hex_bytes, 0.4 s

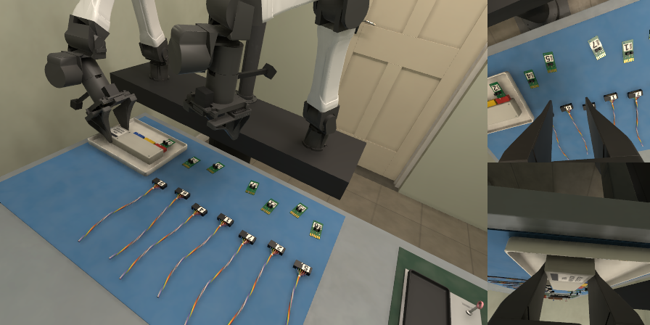R -278 465 652, 56 76 -33, 51 0 86, 52. L 18 328 532, -3 100 1, 73 3 -69, 44. Camera 483, 10 61 79, 99 -16 0

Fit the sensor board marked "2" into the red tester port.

7F88157ED7F180580B1628007FF8008008008006AD
